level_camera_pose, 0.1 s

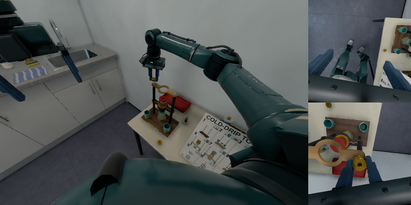R -2 326 523, 0 100 0, -93 0 38, 27. L -258 151 212, 0 100 0, 79 0 61, 110. Base. Head -18 45. Camera 665, 0 71 71, 100 0 0
R500581381500600500407500538027 L436538303500600500579500561110 B500500500 E500500

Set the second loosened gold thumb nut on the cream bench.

R498579378500600500412500548000
